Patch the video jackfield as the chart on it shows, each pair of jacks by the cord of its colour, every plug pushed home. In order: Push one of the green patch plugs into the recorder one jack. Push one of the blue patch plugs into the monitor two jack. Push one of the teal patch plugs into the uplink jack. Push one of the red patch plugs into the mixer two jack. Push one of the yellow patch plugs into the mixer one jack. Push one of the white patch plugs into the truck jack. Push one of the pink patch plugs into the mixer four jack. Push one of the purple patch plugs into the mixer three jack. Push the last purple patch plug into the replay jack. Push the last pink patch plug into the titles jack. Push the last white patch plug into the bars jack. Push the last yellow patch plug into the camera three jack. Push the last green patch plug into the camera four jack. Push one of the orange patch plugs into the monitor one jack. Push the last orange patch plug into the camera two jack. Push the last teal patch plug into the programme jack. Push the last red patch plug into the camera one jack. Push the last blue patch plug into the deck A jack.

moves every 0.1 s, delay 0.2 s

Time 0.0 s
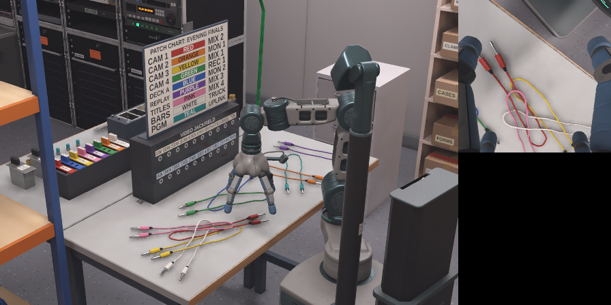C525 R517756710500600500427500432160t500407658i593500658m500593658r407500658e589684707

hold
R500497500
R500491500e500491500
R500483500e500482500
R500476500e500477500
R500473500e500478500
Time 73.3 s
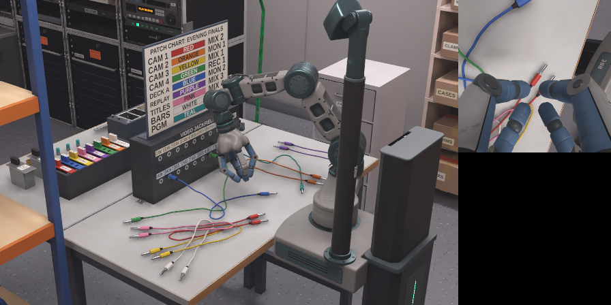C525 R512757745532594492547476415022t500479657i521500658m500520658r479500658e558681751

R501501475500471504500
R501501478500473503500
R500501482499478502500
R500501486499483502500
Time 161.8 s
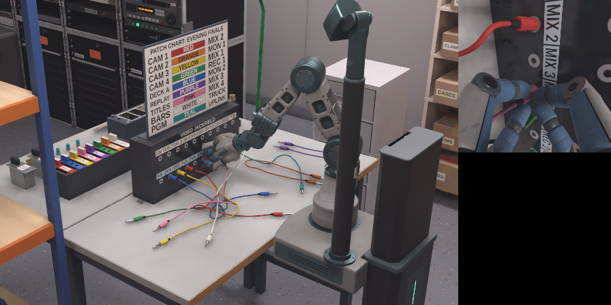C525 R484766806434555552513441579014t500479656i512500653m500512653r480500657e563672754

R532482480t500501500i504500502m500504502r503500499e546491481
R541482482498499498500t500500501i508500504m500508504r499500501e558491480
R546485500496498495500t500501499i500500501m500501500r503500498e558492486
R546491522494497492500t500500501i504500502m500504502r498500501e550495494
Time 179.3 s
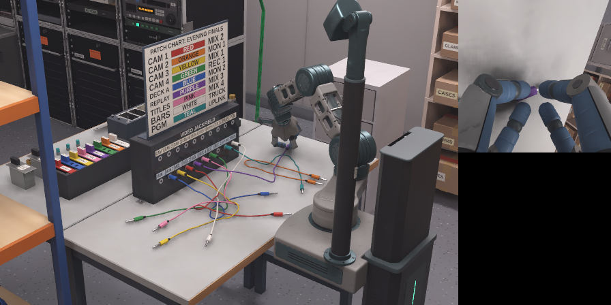C525 R559784871519581555585458532022t500480658i521500658m500521658r480500658e570688784

hold
hold
Ri494500500m500494500
Rt500508496i487500494m500486494r513500494
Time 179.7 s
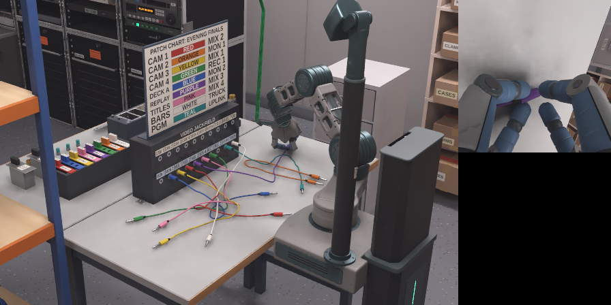C525 R559784871519581556585458532022t500480658i521500658m500521658r480500658e570688784

Rt500517491i475500485m500475485r525500485
Rt500523487i470500478m500469478r534500478
Rt500518490i480500486m500480486r528500483
Rt500513493i487500492m500487491r522500487
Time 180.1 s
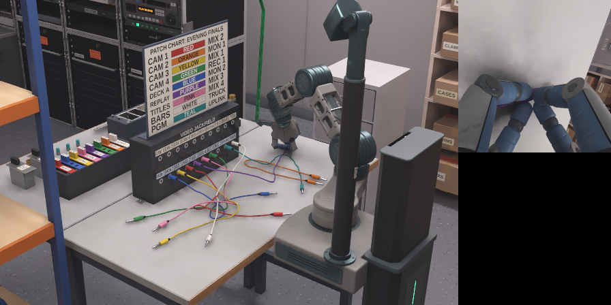C525 R559785871519581555585458532007t500483656i509500652m500509653r484500656e570688785

Rt500510495i490500494m500490494r517500491
Rt500506497i495500497m500494497r512500494
hold
Rt500509496i491500495m500490495r515500492
Rt500511494i487500492m500487492r519500489
Rt500514492i482500489m500482488r523500485
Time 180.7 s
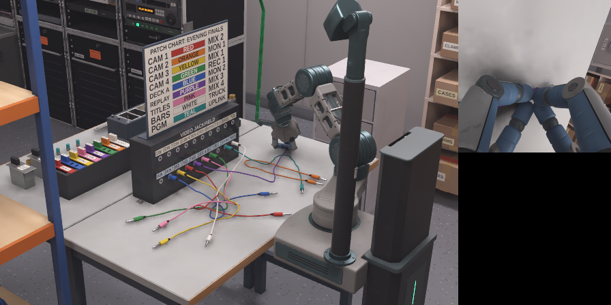C525 R559784871519581555585458532006t500485655i510500653m500510653r485500655e570688784

R500498500t500516490i480500486m500480485r526500482
R500493500t500518489i477500484m500477483r529500480
R500483500t500514493i484500490m500484489r522500486
R500475500500499500500t500508496i492500495m500492495r514500492
R497467496500496500500t500506497i495500497m500495497r512500494
R494460492500493500500m500494497
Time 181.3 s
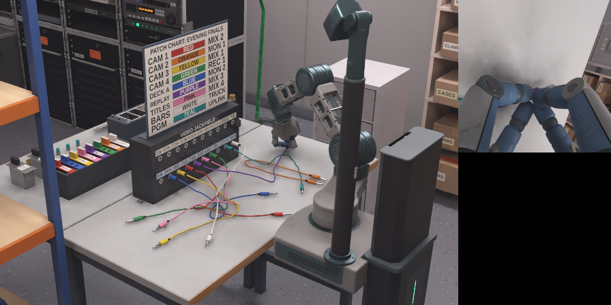C525 R559780871519581555585458532005t500485655i509500653m500509653r486500655e571685782

R489454485500491500500t500508497i492500496m500492496r514500493
R485452480499489500500t500510495i489500493m500488493r517500490
R482453476499488500500t500512494i485500491m500485491r520500488
R481455474499487500500t500514492i483500489m500482488r523500485e518484470
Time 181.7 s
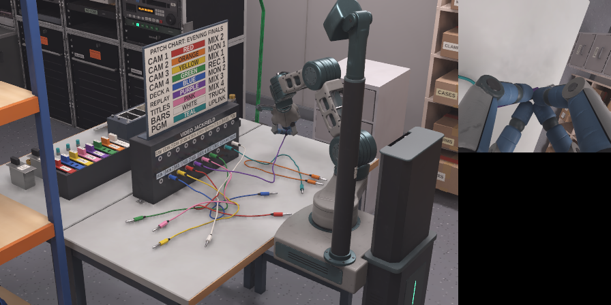C525 R556762866512581557581459541007t500484655i510500653m500510653r485500656e577675772

R478461470499486500500t500517490i480500486m500480486r526500482
R476467467499485500500t500519489i477500484m500477484r529500480
R473476465499483500500i478500484
R472483463499481500500
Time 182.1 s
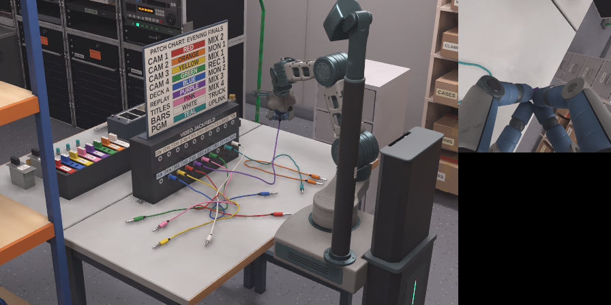C525 R545743853499581558570459559005t500485655i509500652m500509653r486500656e584669759

R472490462498481500500
R471495461498481499500
R469499460499481499500
R470500460499480500500
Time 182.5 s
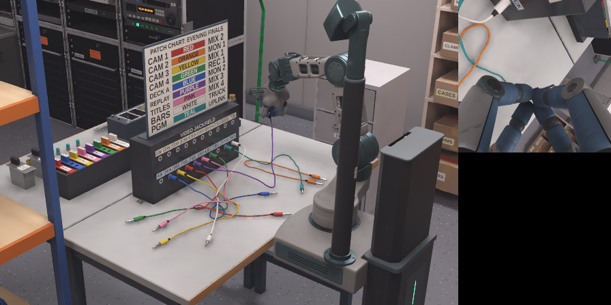C525 R533738836484582554551460576005t500485655i509500652m500509653r486500656e590666750

R471501461498480500500
R471501461498481500500
R469502461499480500500
R469503462499480500500t500516490i481500487m500480486r526500482
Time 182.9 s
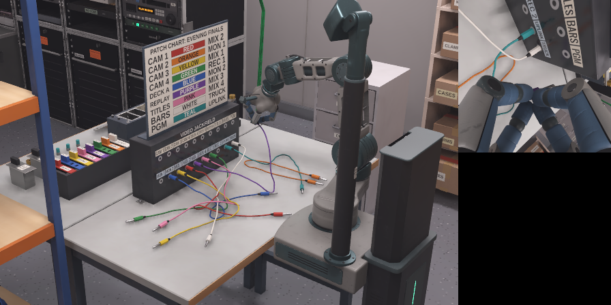C525 R520738819470583547527460588005t500485655i509500652m500509653r486500656e594665746

R469507468499482499500t500514492i484500489m500483489r523500485
R467511477499485499500t500516490i481500487m500480486r526500482
R470515493499490500500t500512494i487500492m500487492r519500488
R475516506t500506497i495500497m500494497r512500494
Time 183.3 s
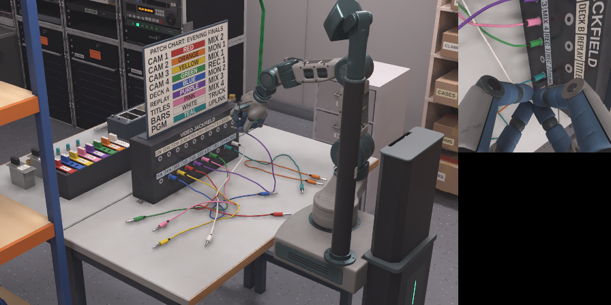C525 R507741805460584537503461592005t500485655i509500652m500509653r486500656e592665746

R483513511t500509495i491500495m500491494r515500491
R489508509t500511494i488500492m500487492r519500489
R495503505t500510495i489500493m500488493r517500490
R499501502t500507497i494500497m500494497r512500494
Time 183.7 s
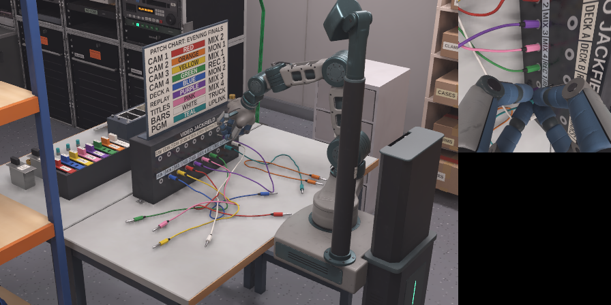C525 R498746808458584535499461592006t500484655i510500653m500510653r486500656e583666751

hold
Rm500494496
Rm500493496
hold
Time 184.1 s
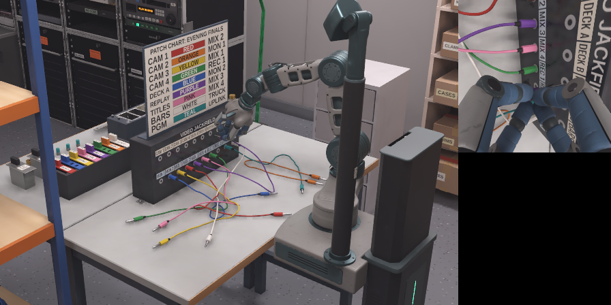C525 R498747809458584535500461592007t500484656i510500653m500510654r485500656e583666751

hold
R497499502500502500500
R494499504501503501500
R493500504
R494500504
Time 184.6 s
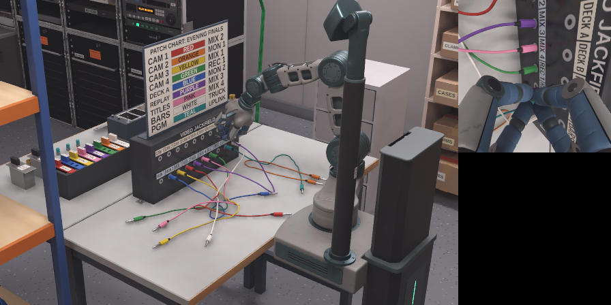C525 R497746810458583536502461592007t500484656i510500653m500510654r485500656e582666751

R495499505
R495500504
R496500503500501500500
R496500503
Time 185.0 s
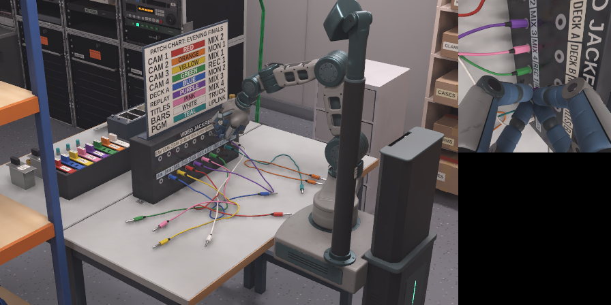C525 R495746811458583537502461592007t500484656i510500653m500510654r485500656e579667752

R496499503
hold
R499500501e500504502
hold
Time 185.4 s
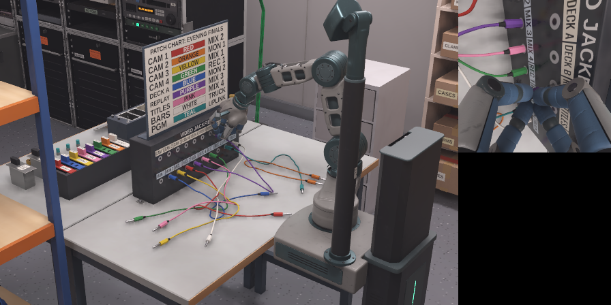C525 R493746812458583537503461592007t500484656i510500653m500510654r486500656e578667753

hold
hold
hold
hold
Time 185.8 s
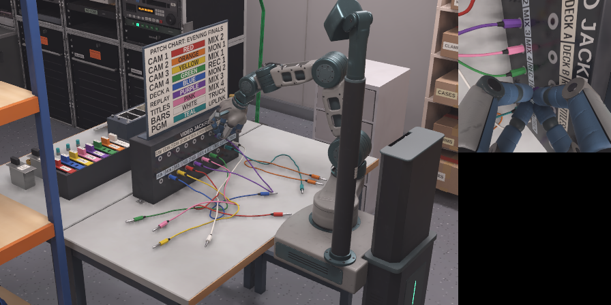C525 R493746813458583537503461592007t500484656i510500653m500510654r486500656e578668753

hold
R498500501
R497500502
R496500503501500502500
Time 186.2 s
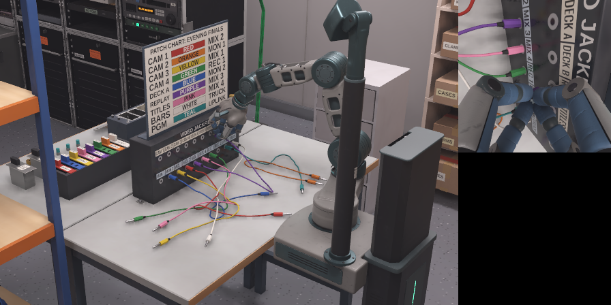C525 R493746813458583537503460592007t500484656i510500653m500510654r486500656e578668754

R496500503503500504500
R495499504504500505500t500509495i490500494m500490494r515500491
R494500504505500506500t500511494i487500492m500486492r519500489
R494500505506500507500t500514492i484500489m500483489r522500486
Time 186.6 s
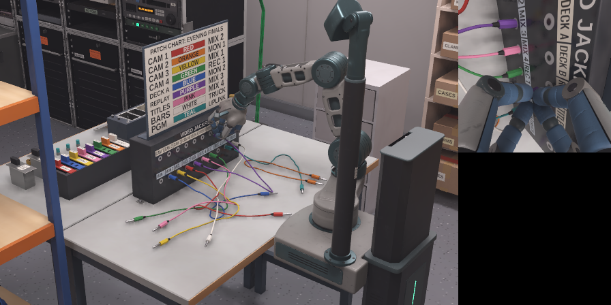C525 R492746814455580540505458590007t500484656i510500653m500510653r486500656e578668753

R494500505506500508500t500516491i481500488m500481487r525500484
R493500505506500508500t500518489i479500485m500478484r528500481
R493501505505500506500t500519488i478500484m500477483r529500479
R493500505503500504500
